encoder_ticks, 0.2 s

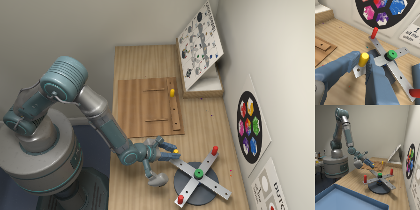R joints 20 34 126 131 40 19, 629 -85 138, 78 24 -58, 29 -96 0, 20. Torso joints 263. Base. Camera 547 -657 1260, 0 60 -80, 100 0 0
2272,2439,3477,3534,2502,2262,20,263,0,0,2048

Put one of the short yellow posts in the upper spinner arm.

2275,2439,3487,3540,2510,2251,0,263,0,0,2048
